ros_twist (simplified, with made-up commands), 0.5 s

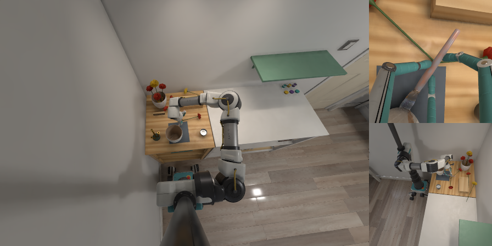R 576 -11 871, 35 -15 -92, -41 -91 0, 30, tips 0 -3 198, 26 16 200, -25 17 201. Base. Camera 74 -9 1849, 42 -3 -91, -8 -100 0

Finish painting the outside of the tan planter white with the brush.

twist: {linear: {x: 0.011, y: -0.006, z: 0.119}, angular: {x: -0.08, y: -0.16, z: 0.00}}
gripper: {position: 0.034}
thumb: {thumb_x: 0.000, thumb_y: 0.000, thumb_z: 0.000}
index: {index_x: 0.000, index_y: 0.000, index_z: 0.000}
middle: {middle_x: 0.000, middle_y: 0.000, middle_z: 0.000}
cmd_vel: {linear: {x: 0.000, y: 0.000}, angular: {z: 0.000}}
